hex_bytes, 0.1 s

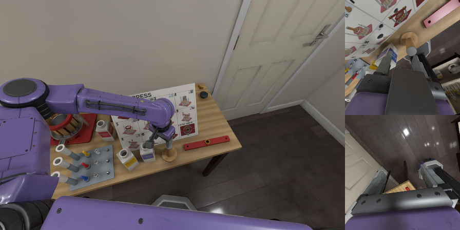R 705 370 260, 0 100 0, -15 0 -99, 94. L -43 563 268, -2 100 0, 82 1 -57, 56. Base. Head 6 54. Camera 723, 0 81 58, 100 0 0

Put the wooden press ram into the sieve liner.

80080080080080080000080781581A80080080067A800800800800800
